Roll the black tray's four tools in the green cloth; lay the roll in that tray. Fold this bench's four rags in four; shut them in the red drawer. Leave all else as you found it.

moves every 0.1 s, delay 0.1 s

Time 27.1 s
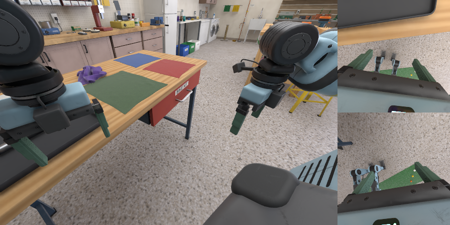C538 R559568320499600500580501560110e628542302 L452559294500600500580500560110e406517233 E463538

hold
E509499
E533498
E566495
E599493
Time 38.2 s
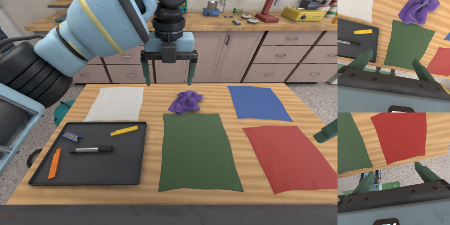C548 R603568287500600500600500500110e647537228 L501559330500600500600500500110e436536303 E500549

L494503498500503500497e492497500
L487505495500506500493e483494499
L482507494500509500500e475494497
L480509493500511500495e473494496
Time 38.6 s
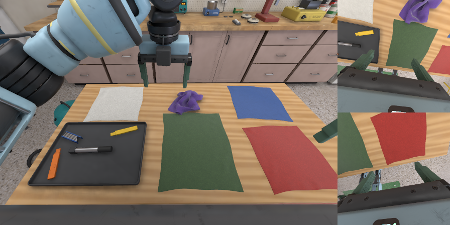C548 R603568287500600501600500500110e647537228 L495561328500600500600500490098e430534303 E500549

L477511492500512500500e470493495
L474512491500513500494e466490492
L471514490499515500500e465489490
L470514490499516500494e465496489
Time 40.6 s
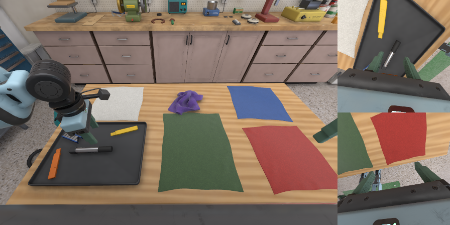C548 R603568287500600500600500500110e647536228 L434600309500600500521500402051e370548268 E500549

L480522494500516501500
L482521495500514500500
L486517496500511500500
L490512498500508500500
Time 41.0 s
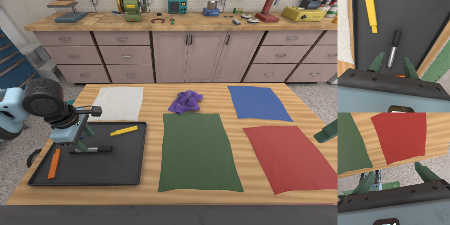C548 R603568287500600501600500500110e647537228 L427608307500600500503500400051e365550261 E500549

L495506499
L498502500500501500500
hold
hold
L500504500500499500497
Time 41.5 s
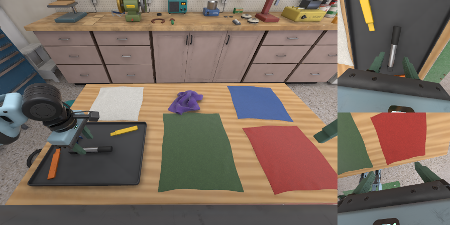C548 R603568287500600500600500500110e647536228 L425609307500600500499500400051e365551259 E500549

L500509500
L500514500500499500500
L500516501500498500495
L500518501
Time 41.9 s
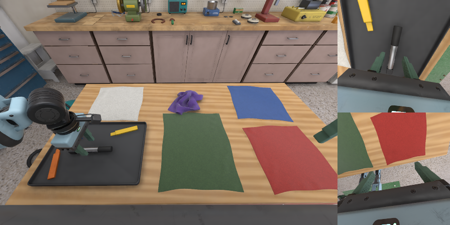C548 R603568287500600500600500500110e647536228 L425616307500600500502500400043e365552260 E500549

L500517501500498500500
L500514501
L500510500
L500505500
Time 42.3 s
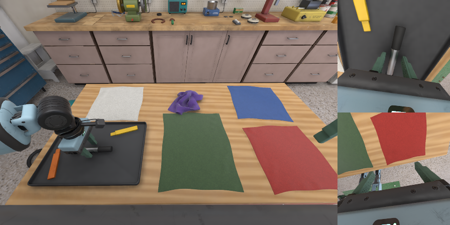C548 R603568287500600500600500500110e647536228 L425621307500600500503500400043e366555260 E500549

hold
hold
L500500500500500500460
L500500500500500500460
L500500500500500500460
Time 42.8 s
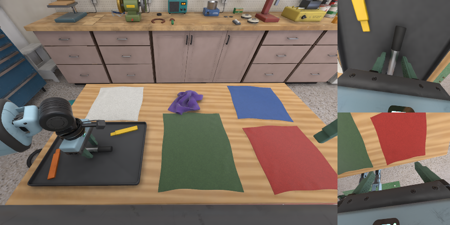C548 R603568287500600500600500500110e647536228 L425621307500600500503500400022e366555260 E500549

L500500500500500500471
hold
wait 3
L501494500
L501487500
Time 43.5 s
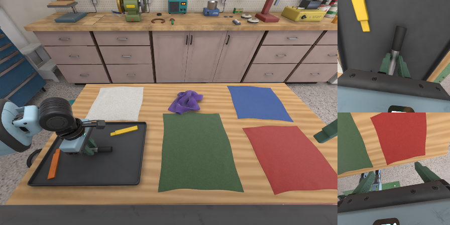C548 R603568287500600500600500500110e647536228 L426620307500600500503500400020e366555260 E500549

L503481501
L504478501
L506479501
L507481501e502492505
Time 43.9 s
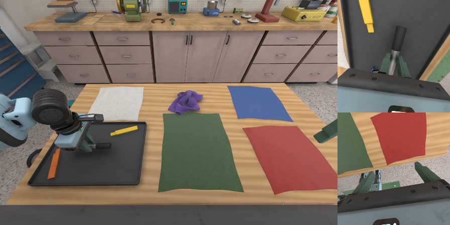C548 R603568287500600500600500500110e647536228 L427612307500600500503500400020e366552261 E500549

L509485501e503492507
L512490501
L519494501
L528494502
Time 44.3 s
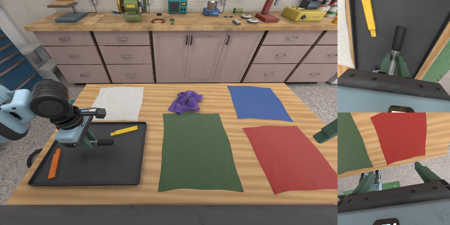C548 R603568287500600500600500500110e647537228 L433607308500600500503500400020e368551266 E500549

L537496502
L544496502
L548496502
L551497502e536501535
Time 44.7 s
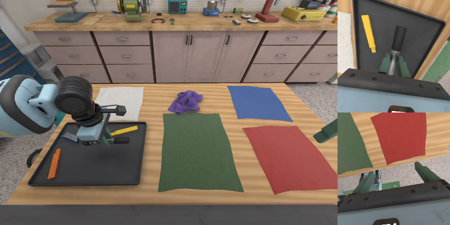C548 R603568287500600500600500500110e647536228 L451605309500600500503500400020e380552279 E500549

L554498502e541500535
L554498502e544501532
L551498501e544502527
L549499501e544501523
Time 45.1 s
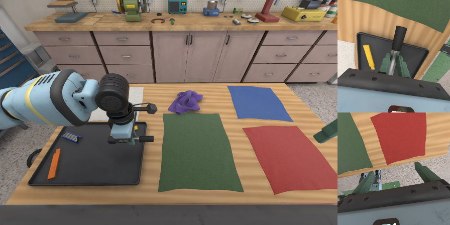C548 R602568287500600500600500500110e647536228 L474605309499600500503500400020e399553293 E500549

L548500502
L549501502
L550503501
L552505501500501499500
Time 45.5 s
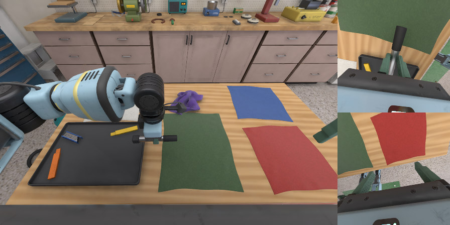C548 R603568287500600500600500500110e647536228 L498606310499600500503500400020e419554301 E500549

L551507502501502499500
L549508502501502500500e547501504
L543508501500502500500e542500502
L536508501
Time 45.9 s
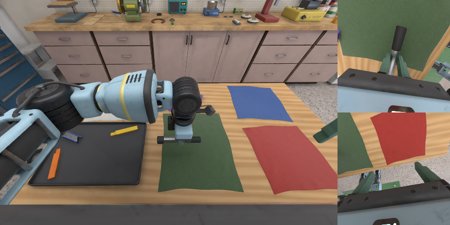C548 R603568287500600500600500500110e647536228 L516608311499600500500500400020e439555303 E500549

L525509501
L517509500
L512511500
L509513500
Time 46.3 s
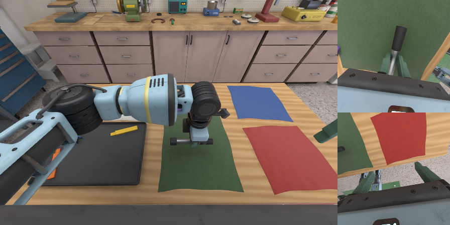C548 R603568287500600500600500500110e647536228 L525613311500600500500500400020e448557302 E500549

L507513500
L506513500
L504511500
L503508499
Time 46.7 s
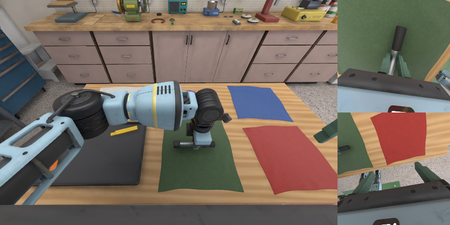C548 R603568287500600500600500500110e647536228 L527619311500600500500500400020e451560301 E500549

L502504500
hold
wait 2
L499500500
L500502500
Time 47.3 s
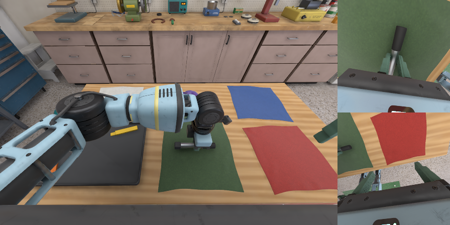C548 R603568287500600500600500500110e647536228 L528619311500600500500500400020e451561301 E500549

L500504500
L500505500
L500505500
L500505500
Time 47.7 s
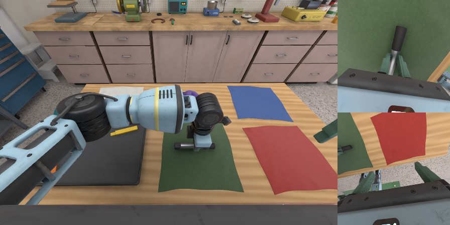C548 R603568287500600500600500500110e647537228 L528621311500600500500500400020e451562300 E500549

L500504499
L500504499
L500500500
hold
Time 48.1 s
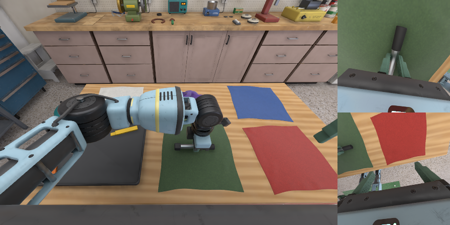C548 R603568287500600500600500500110e647537228 L528622311500600500500500400020e452562300 E500549

L499500500
hold
hold
hold
L500500500500500500514
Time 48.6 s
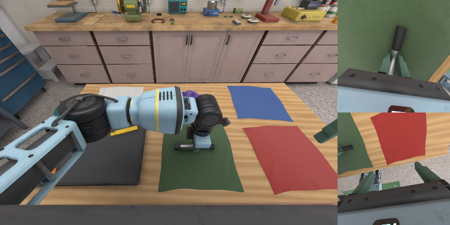C548 R603568287500600500600500500110e647537228 L527622311500600500500500400020e451562300 E500549

hold
hold
hold
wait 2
L500494500
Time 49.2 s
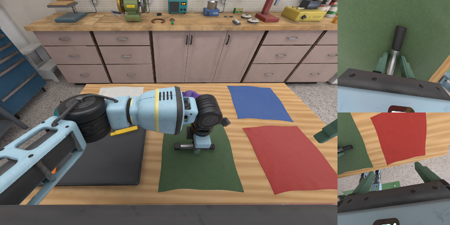C548 R603568287500600500600500500110e647536228 L527622311500600500500500400034e451562300 E500549

L499488500
L498483500
L498481500
L498480500
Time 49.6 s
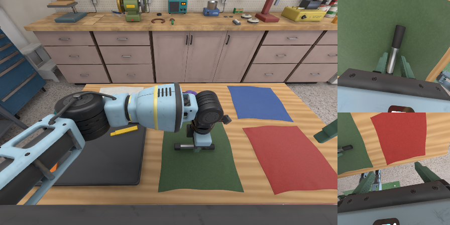C548 R603568287500600500600500500110e647536228 L527617311500600500500500400034e450559301 E500549

L497482500
L493487501
L488490502500500500504
L479492502
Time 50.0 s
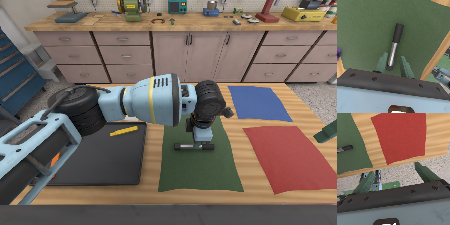C548 R603568287500600500600500500110e647537228 L524610311500600500500500400035e447557302 E500549

L471492502500500500503
L463493503e464494502
L457493504500500500504
L450494504
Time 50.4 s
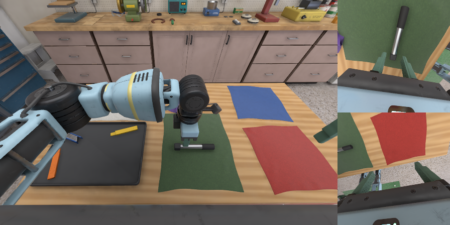C548 R603568287500600500600500500110e647537228 L511606312500600500500500400045e432554302 E500549

L448494504500501500503
L446495504
L447496504499500501500
L447497504e453494483
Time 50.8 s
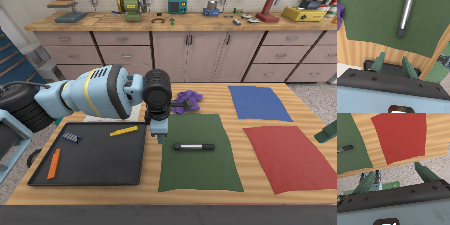C548 R603568287500600501600500500110e647537228 L489604314501600501499501400048e410554298 E500549

L449498504
L452499504
L454501503500501500503
L454500504500503500500
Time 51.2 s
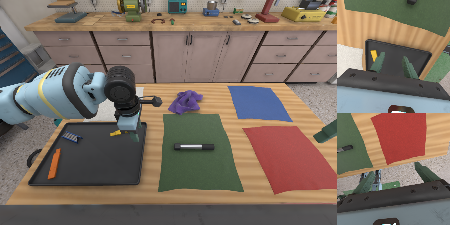C548 R603568287500600500600500500110e647537228 L467603315500600500499500400048e392553289 E500549

L452500504500504500500
L451501504500506501500
L449502503500507501500e468494470
L449502503500508500500e470493469
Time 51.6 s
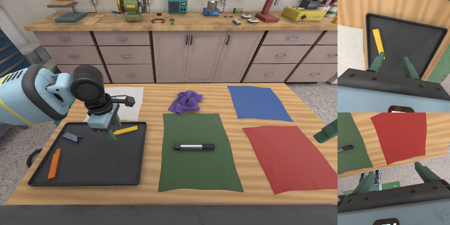C548 R603568287500600500600500500110e647537228 L443604317500600500491500400051e377551277 E500549

L450501504500509500500
L451501504500509501500
L453501504500508501500
L458503503500508500500
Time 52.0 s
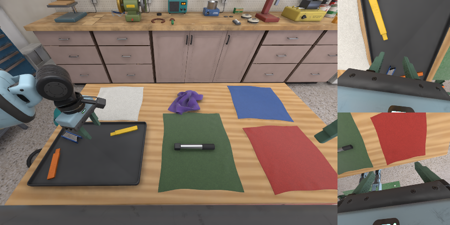C548 R603568287500600501600500500110e647536228 L425604318500600500479500402051e367550264 E500549

L462503502500508500500
L467503502500506500500
L472503502500505500500
L478504501
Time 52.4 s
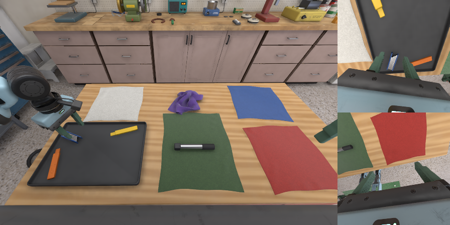C548 R603568287500600501600500500110e647536228 L409605319501600500469500405051e363549256 E500549

L482505501500502501500
L485508501
L488510501501501500500
L490509501501501500500
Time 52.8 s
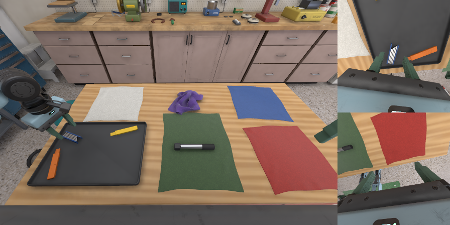C548 R603568287500600500600500500110e647536228 L401608320500600500467500406051e362550253 E500549

L493507500
L497504500
hold
hold
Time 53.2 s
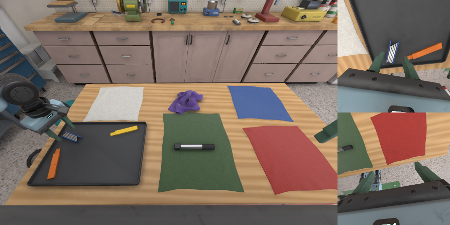C548 R603568287500600500600500500110e647536228 L399610320500600500466500406051e361550252 E500549

L500504500500500500497
L500509501e501499502
L499513502
L498514503500500500496
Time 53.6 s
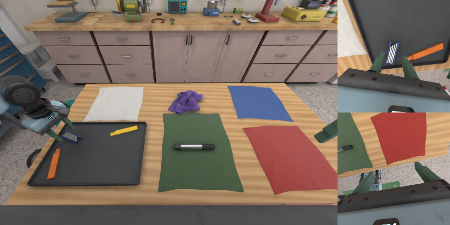C548 R603568287500600501600500500110e647536228 L399613320500600500466500406048e362550253 E500549

L498516502
L498515503
L499512502
L499509501
